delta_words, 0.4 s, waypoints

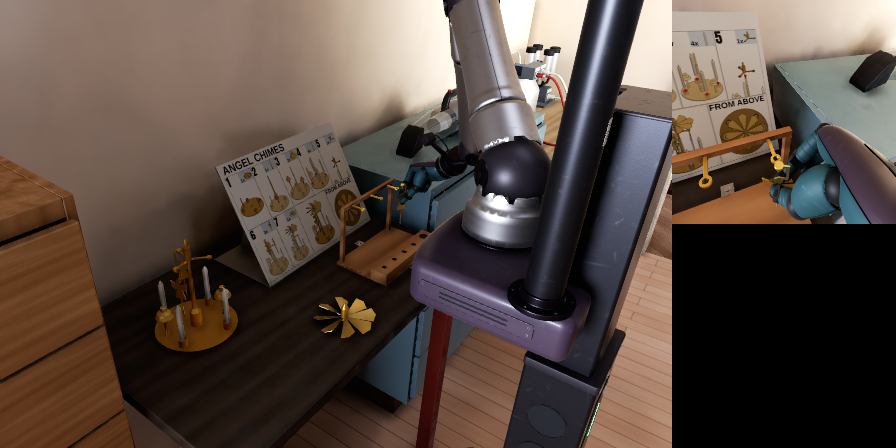R 181 606 1234, -52 85 -11, -22 0 98, 0, tips 15 37 124, 17 50 125, 7 45 65, -10 41 58, -22 41 52. Base. Camera 740, 1 49 87, 100 -2 0

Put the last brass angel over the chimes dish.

R left 73 up 32 near 118 ccw 21 open 1t501507498i501494498m500500500r500499501l501499500 B500500500
